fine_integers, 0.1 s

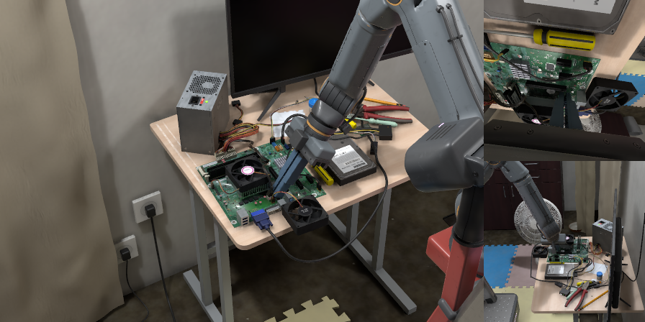R 596 148 20, 4 56 -82, -100 6 -1, 4. Camera -564 814 1312, 67 -33 -67, -48 -88 -4
59640,14790,2014,-18143,19255,5565,373

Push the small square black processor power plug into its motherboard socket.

59633,15026,1103,-18257,19367,5448,9
